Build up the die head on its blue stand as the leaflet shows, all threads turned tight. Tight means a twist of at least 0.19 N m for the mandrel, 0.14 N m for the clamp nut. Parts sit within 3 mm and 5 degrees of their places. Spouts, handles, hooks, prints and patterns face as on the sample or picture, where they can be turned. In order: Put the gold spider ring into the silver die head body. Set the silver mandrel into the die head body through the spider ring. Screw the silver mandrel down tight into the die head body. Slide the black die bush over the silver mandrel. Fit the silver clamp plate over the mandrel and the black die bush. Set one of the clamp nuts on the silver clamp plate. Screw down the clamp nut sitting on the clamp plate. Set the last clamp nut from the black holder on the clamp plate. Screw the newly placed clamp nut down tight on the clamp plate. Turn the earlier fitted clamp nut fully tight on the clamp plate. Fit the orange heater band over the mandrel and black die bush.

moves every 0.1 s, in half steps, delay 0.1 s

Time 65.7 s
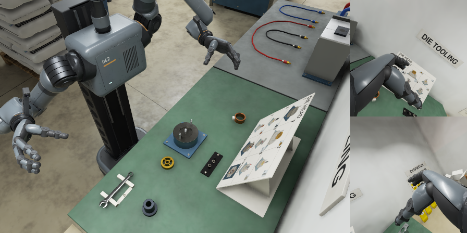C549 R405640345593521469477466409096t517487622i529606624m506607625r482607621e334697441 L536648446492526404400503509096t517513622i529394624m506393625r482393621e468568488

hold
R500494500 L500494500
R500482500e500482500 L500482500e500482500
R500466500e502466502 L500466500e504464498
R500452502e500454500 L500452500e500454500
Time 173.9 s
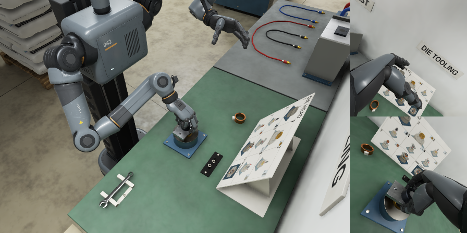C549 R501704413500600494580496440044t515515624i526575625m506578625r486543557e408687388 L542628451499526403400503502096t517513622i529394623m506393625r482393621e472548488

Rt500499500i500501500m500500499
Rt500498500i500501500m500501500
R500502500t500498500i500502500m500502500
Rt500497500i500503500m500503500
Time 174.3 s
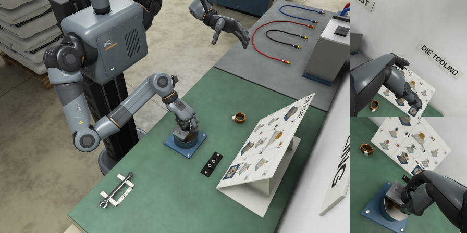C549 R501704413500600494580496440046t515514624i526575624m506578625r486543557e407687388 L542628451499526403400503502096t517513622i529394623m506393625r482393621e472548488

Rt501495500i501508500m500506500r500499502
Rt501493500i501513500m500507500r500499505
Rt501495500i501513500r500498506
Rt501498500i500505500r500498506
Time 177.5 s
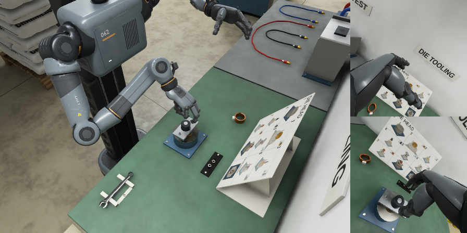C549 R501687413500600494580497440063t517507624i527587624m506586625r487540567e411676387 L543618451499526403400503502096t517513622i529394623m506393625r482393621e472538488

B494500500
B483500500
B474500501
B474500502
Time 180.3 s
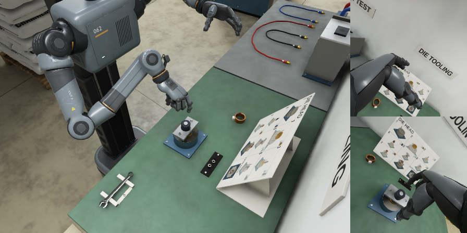C549 R495680418500600495581497441049t517499624i527587623m506544575r487540567e407674393 L535618457499526403400503502096t517513622i529394623m506393625r482393621e464538495

R557534440502492500500t500511486i499489488
R566558431502492500500t500511486i499490494
R566564429502494500500t500510491i499490498e502486482
R566564431502494500500t500511496i499495499e510484483
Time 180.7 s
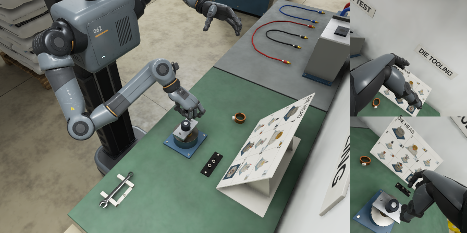C549 R508687405499600497584499446027t517514610i526573609m506544575r487540567e408672389 L535618457499526403400503502096t517513622i529394623m506393625r482393621e464538495

R566562431502494498500t500510499i499495500
R566564431502492498500i500499500
R564564432500492498500t501504498i500492497m500500498r500500498
R557568440500494498500t500498500i500497500m500500501r500500501
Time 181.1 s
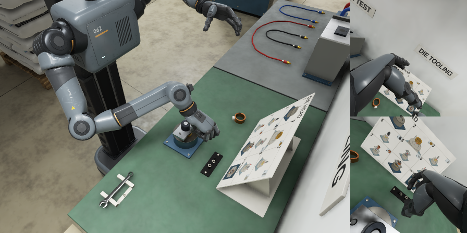C549 R521701390499600499587500450013t517525608i526567609m506544575r487540567e414668388 L535618457499526403400503502096t517513622i529394623m506393625r482393621e464538495

R548570451502494498500t500501500m500500501r500500501
R529570469502494498500t500502501m500500501r500500501
R512564485500496498500i500499500
R502550496t501508497i500491496m500500498r500500498
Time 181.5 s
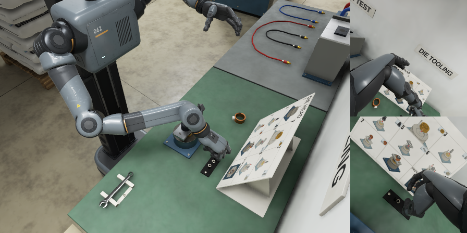C549 R530714381499600500588501453011t517526608i526564609m506544575r487540567e418667389 L535618457499526404400503502096t517513622i529394623m506393625r482393621e464538495

R500536500500498498500t500501500i500501500m500500499r500500499
R498520500i500503501m500500501r500500501
Rm500500501r500500501
R500500500
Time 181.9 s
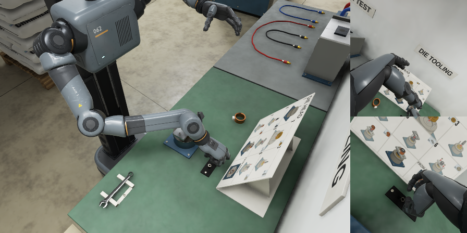C549 R530722381500600500589500455008t518529607i525563608m506544575r487540567e418669391 L535618457499526403400503502096t517513622i529394623m506393625r482393621e464538495

hold
R500500500
R496508504
R491516507498502502500
R491522505
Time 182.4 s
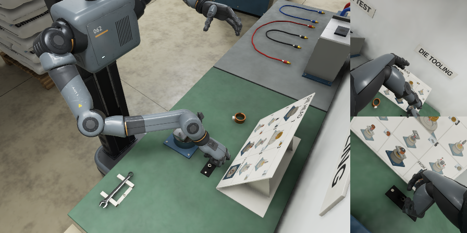C549 R530722381500600500589500455009t518528608i526564609m506544575r487540567e417669391 L535618457499526403400503502096t517513622i529394623m506393625r482393621e464538495

R496524502500502500500
R498524502e500500502
R500522502
R500514498
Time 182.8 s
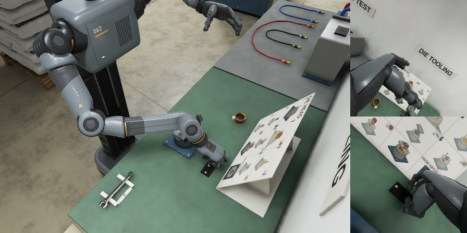C549 R528728382499600500588500453009t518528608i526564609m506544575r487540567e417670392 L535618457499526403400503502096t517513622i529394623m506393625r482393621e464538495

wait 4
Rt499500500
R500502500
hold
R500502500
hold
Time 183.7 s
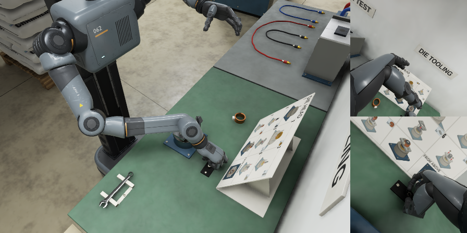C549 R528729382500600500588500453009t517529607i526564609m506544575r487540567e417670393 L535618457499526403400503502096t517513622i529394623m506393625r482393621e465538495

hold
R500504498t500500501
hold
R498506500
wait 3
R500504498
R500502496t500501501i500498500
Rt500504501i499496501
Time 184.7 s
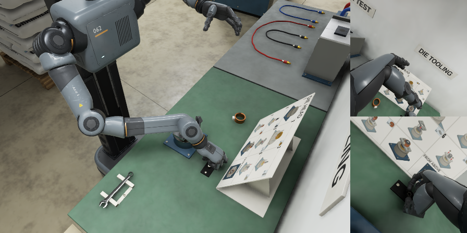C549 R528729382500600500589500453008t517529607i526564609m506544575r487540567e417670393 L535618457499526403400503502096t517513622i529394623m506393625r482393621e465538495

Ri500495500
Ri500495500
Rt500502500i500495500
Rt500498500i500499500
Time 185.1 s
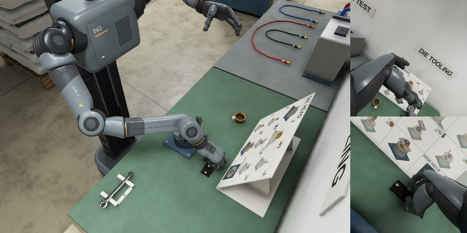C549 R528729381500600500588500453002t517533608i525559609m506544575r487540567e417670392 L535618457499526403400503502096t517513622i529394623m506393625r482393621e465538495

R500504500t500500499i500498499m500500499r500500499
Rt501501499i500498498m500500497r500500497
Rt501504499i500496498
R500500500m500500497r500500497
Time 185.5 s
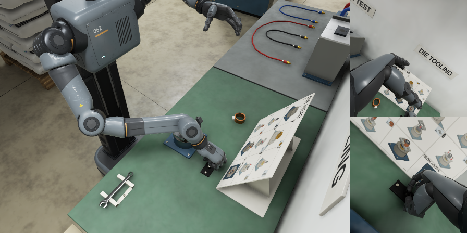C549 R528729381500600500588500453002t517532607i525557608m506544572r487540564e417670393 L535618457499526403400503502096t517513622i529394623m506393625r482393621e464538495

R500496500m500500497r500500497
R500490500
R500486500t500503499m500500497r500500497
R500484500
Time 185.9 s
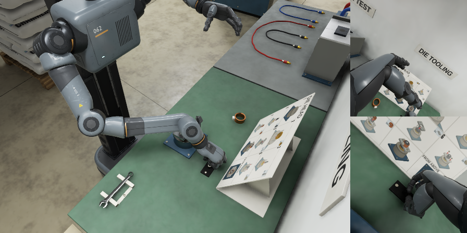C549 R528728381499600500588500453001t517533607i525557608m506544569r487540561e417670392 L535618457499526403400503502096t517513622i529394623m506393625r482393621e464538495

R500480502t500504499m500500497r500501498
R500480502
R500484500
Ri500496499m500501498r500501499
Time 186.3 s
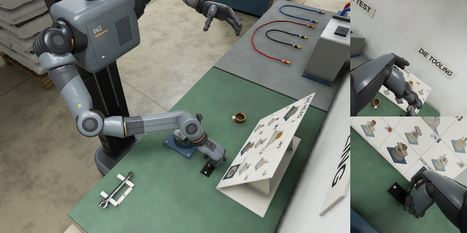C549 R528724382500600500588500453000t517533608i525557608m506544566r487541559e417669391 L535618457499526403400503502096t517513622i529394623m506393625r482393621e464538495

hold
R500500500
hold
hold
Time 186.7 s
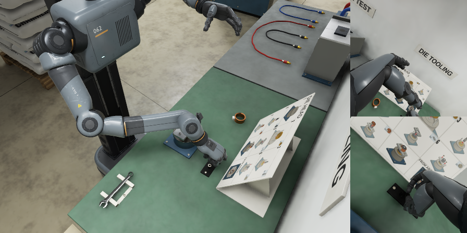C549 R528724381500600500588500453001t517533608i525556609m506545565r487542558e417669391 L535618457499526403400503502096t517513622i529394623m506393625r482393621e464538495

hold
R491492505
R481482510
R468468519500498500500
R459458526
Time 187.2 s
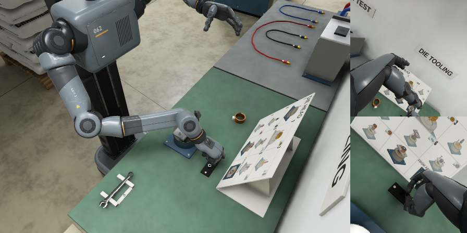C549 R525720384500600500589500454001t517533608i525556609m506545565r487542558e413670390 L535618457499526403400503502096t517513622i529394623m506393625r482393621e465538495

R448448533500496500500
R440440538500496500500e450502483
R435436541500496500500e450500483
R435436541500496502500
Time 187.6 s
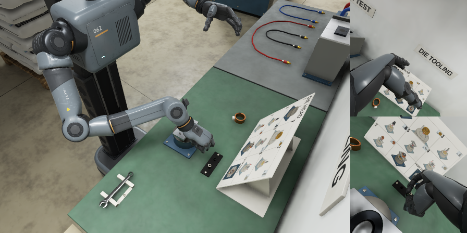C549 R514709390501600499590499456001t517533608i525556609m506545565r487542558e405671388 L535618457499526403400503502096t517513622i529394623m506393625r482393621e465538495

R435436541502496502500
R437440542502496502500
R442460538500496502500
R450486531500496502500
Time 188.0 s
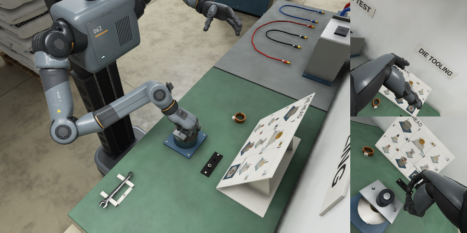C549 R501696399501600500591499459001t517533608i525556609m506545565r487542558e395672386 L535618457499526403400503502096t517513622i529394623m506393625r482393621e464538495

R470516521502496500500
R489536507502496500500
R498536500
R500526500
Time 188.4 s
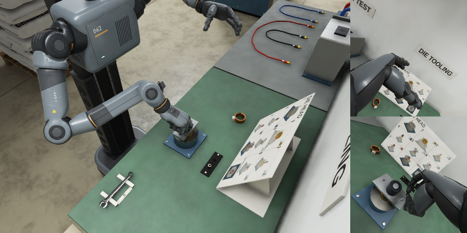C549 R495701402500600500592500461001t517533608i525556609m506545565r487542558e388673387 L535618457499526403400503502096t517513622i529394623m506393625r482393621e464538495

R500514502
hold
R500500500
hold
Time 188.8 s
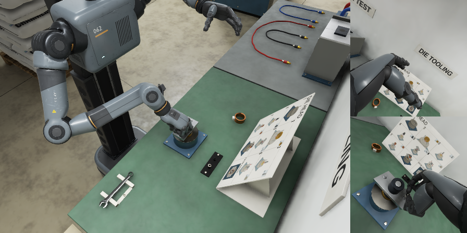C549 R495703403500600500592500461001t517533608i525556609m506545565r487542558e387673388 L535618457499526403400503502096t517513622i529394623m506393625r482393621e464538495

hold
R500504500
R498508502
R498510502
R498508500
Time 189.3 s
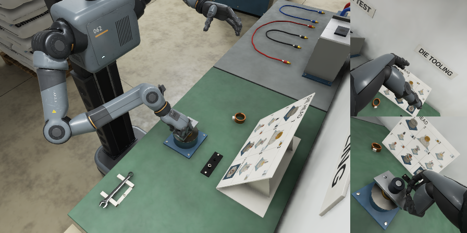C549 R495704403500600500592500461001t517533608i525556609m506545565r487542558e387674388 L535618457499526403400503502096t517513622i529394623m506393625r482393621e464538495

R500508500
R500508500
hold
hold
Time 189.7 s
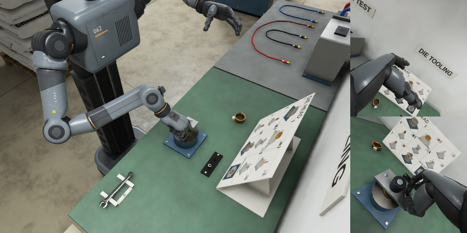C549 R495705403500600500592500461001t517533608i525556609m506545565r487542558e386674388 L535618457499526403400503502096t517513622i529394623m506393625r482393621e464538495

R500504500500530500500t502507497i500493496m500500501e514514516
R498502500500562500500t502511495i499490493
R498502500500574500500t502513494i499488492m500500499r500500499
R498502500500576500500t502514494i499487492
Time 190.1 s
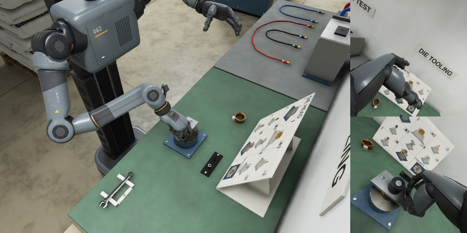C549 R495705403500600500582500443001t517533608i525556609m506545565r487542558e389677392 L535618457499526403400503502096t517513622i529394623m506393625r482393621e464539495

R498502498500578500500r500501499
R498502498502576500500r500501499e557516554
R498504498502576500500t503513494
R498504500500572500500t502510496i499491495
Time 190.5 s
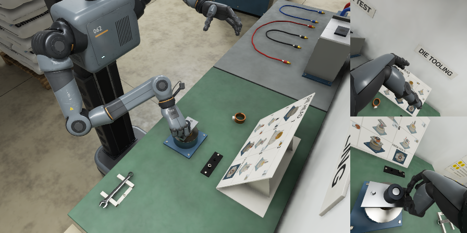C549 R494705403500600500539500408001t517533608i525556609m506545564r486543557e400683404 L535618457499526403400503502096t517513622i529394623m506393625r482393621e464538495

R498504500500546500500t501504498i500497498
Rt500499500i500501500
Ri500502500
R498502498500500502500t500498500i500503500
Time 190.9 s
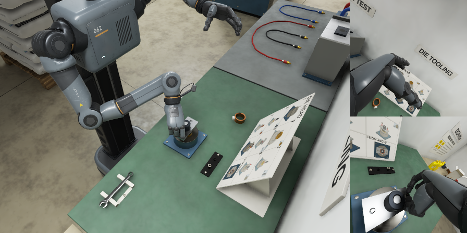C549 R494705403500600500506500400001t517533608i525556609m506545564r486543557e407684412 L535618457499526403400503502096t517513622i529394623m506393625r482393621e464538495

Rt500497500i500503500
Rt500495500i500504500
R502500500
Rt500499500i500503500m500499504r500498504
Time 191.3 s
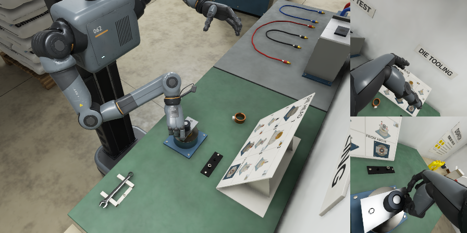C549 R494706403500600500506500400008t517528607i525561609m506545564r486543557e408684412 L535618457499526403400503502096t517513622i529394623m506393625r482393621e464538495

Rt500502500m500500506r500499505
Rt501502500m500500506r500499505
Rm500500506r500499505
Rm500499505r500499505
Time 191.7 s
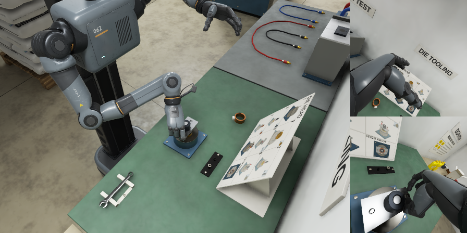C549 R494706403500600500506500400008t517529608i525563609m506544569r487542561e408684412 L535618457499526403400503502096t517513622i529394623m506393625r482393621e464538495

hold
hold
R500502500500458500500
R500504500498418500500e433490432
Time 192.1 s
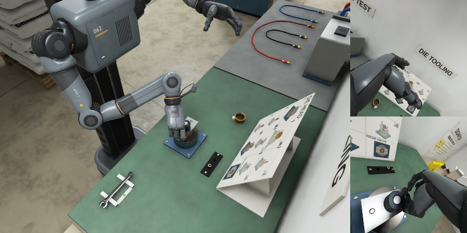C549 R494706403500600500506500400007t517529608i525563609m506543574r487541566e408684412 L535618457499526403400503502096t517513622i529394623m506393625r482393621e464538495

R498504500498402500500
R498504500500398500500
R500502500500398500500e430458422
R504502500500398500500t500502500i500497500
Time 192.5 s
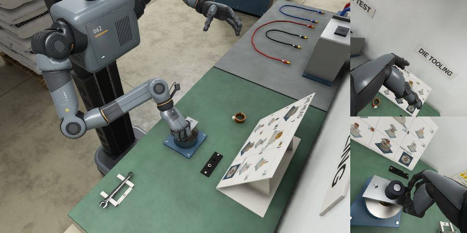C549 R494707403500600500566500425007t517529608i525563609m506543574r487541566e393680398 L535618457499526403400503502096t517513622i529394623m506393625r482393621e464538495

R504502500500396500500t500504500i500495500
R502500498500410500500t500504500
R500498498502482498500t500503500
R498498500502558498500t500502498i499495497
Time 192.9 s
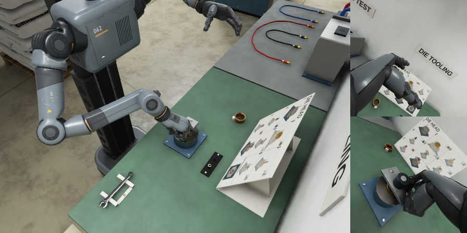C549 R495707402500600499599500489003t517532608i525559610m506543574r487541566e384669383 L535618457499526403400503502096t517513622i529394623m506393625r482393621e465538495

R498500504502594498500t502511494i499488492m500500498r500500498e531558568
R498498504500602500500t503518490i499482488m500500497r500500497
R498498502500602500500t503515492i499485490m500500497
R498498502500602498500t503510495i499490494
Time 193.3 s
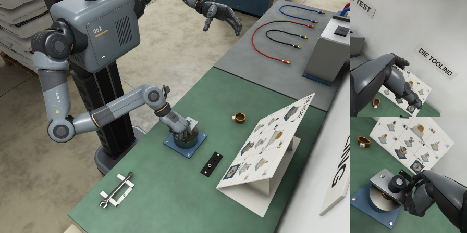C549 R494707403499600501572501430000t515535606i525556607m506543572r487541564e393680398 L535618457499526403400503502096t517513622i529394623m506393625r482393621e464538495

R498498504500602498500t503503499i500497499m500500501r500500501e578524577
R500496504500590500500t502499500i500501500m500500502
R500496502498520502500t502498500i500502500
R502498498498444502500t501498500i500502500
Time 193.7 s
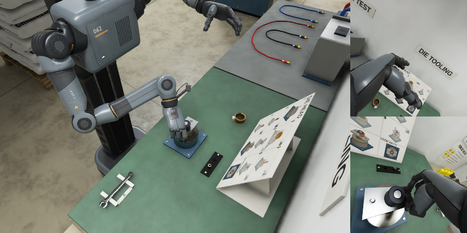C549 R494707404500600501516501401001t515533606i525557608m506543573r487541564e404684409 L535618457499526403400503502096t517513622i529394623m506393625r482393621e464538495

R498500496498406502500i500502499e430478422
R498500496500400500500
R500500496500398500500
R504500500500400500500t502501501i500499501m500500502r500500502e444448424
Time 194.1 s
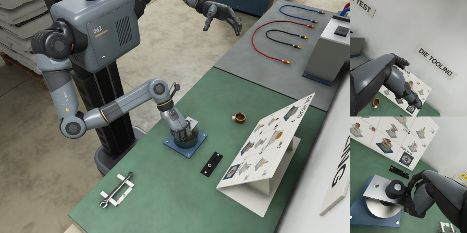C549 R494707403499600500573500432004t516531607i525560607m506543573r487541565e390678393 L534618457499526403400503502096t517513622i529394623m506393625r482393621e464538495

R504500502500398500500t502505499i500497499m500500501
R502498500500412500500t503514495i499490495m500500498r500500499
R500498498502482498500t504521489i499484489r500500497
R500498498502556498500t503520489i499483489m500500497
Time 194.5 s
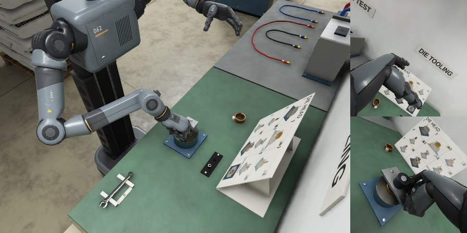C549 R495707403499600499599501487000t518534606i525558607m506543574r487541566e384668382 L535618457499526403400503502096t517513622i529394623m506393625r482393621e465538495

R500498500502594498500t504519490i499484490m500500497r500500497
R500498500500604498500t505516492i499485492m500500497r500500497e548554574
R500498498500604500500t505515493i499487492m500500497
R500498498500602500500t504510496i499491495
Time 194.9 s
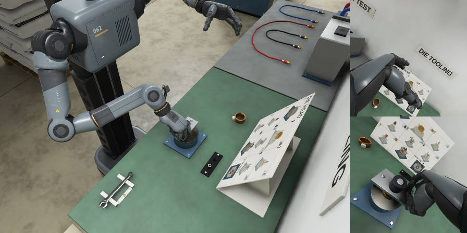C549 R494707403500600500572500430000t515537606i525557607m506544569r487541561e393680398 L535618458499526403400503502096t517513622i529394623m506393625r482393621e464538495

R498498500500602500500t502504498i500497498m500500501r500500501
R500498500500590500500t500500499i500501500e571514566
R500500498498520500500t500499499
R500500496498444502500t500499499i500502499
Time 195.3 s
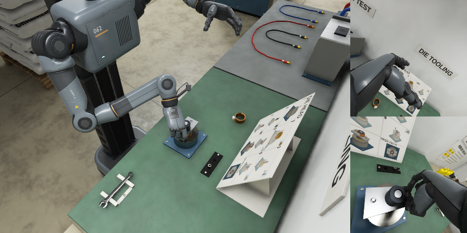C549 R494707404500600501518501402000t514535607i525558608m506543569r487541562e405684410 L535618457499526403400503502096t517513622i529394623m506393625r482393621e464538495

R499500494500406502500
R498500496500398500500t501500500i500502500e426468418
R502500498500398500500
R504500500500396500500t504500502i500499502m500500506r500499505
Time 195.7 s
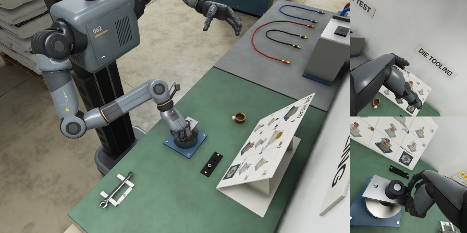C549 R494707403500600500566500425002t514533606i525560607m506544569r487541562e393680397 L534618457499526403400503502096t517513622i529394623m506393625r482393621e464538495

R504500502500396500500t504504500i500498500m500500505
R504498502500410500500t504513495i499490495m500500501r500500501 L500500502
R502498500500480498500t504520489i499484489m500500497r500500497e496482481
R500498500502556498500
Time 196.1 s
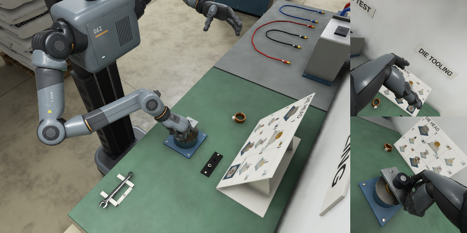C549 R495707402499600499599500489000t517535607i525558607m506543573r487540565e384669382 L535618457499526403400503502096t517513622i529394623m506393625r482393621e464538495

R500498502502594498500t504518491i499486492m500500497r500500497
R500496502500600498500t504514494i499489494m500500497r500500497
R500496502500602500500i499488494m500500497e562544575
R500498500500602500500t504510495i499492495
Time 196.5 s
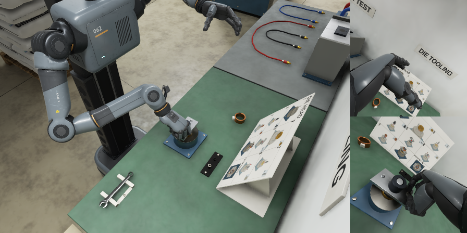C549 R494707403500600500571500430000t514537606i525557608m506543569r487540561e393680398 L535618457499526403400503502096t517513622i529394623m506393625r482393621e464538495

R500500500500602500500t502503498i500497498m500500501r500500501
R500498502500588500500t500500499i500500499m500500502
R502498500500518500500t500499500i500501500e519500510
R502500496498442502500i500502500 L500500498
